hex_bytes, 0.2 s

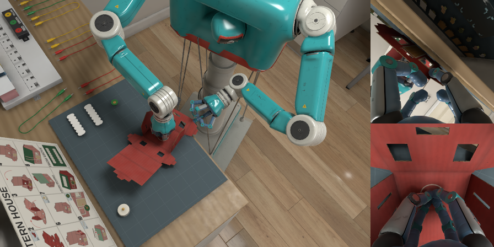R -40 993 482, -2 100 -3, 22 -2 -97, 0, tips 0 -5 124, 8 0 124, 0 6 124, -8 0 124. L 65 984 532, -78 38 -49, 32 93 19, 7, tips 0 1 124, 19 0 91, 0 -19 91, -19 0 91. Base. Camera 1017, 3 88 47, 100 -4 0

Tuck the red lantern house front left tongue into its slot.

8017F5849800800800FFF8009046FD6BD8006718006C96719418006707E57958098157F6808F3B800800800800800800800800800800800800800800800
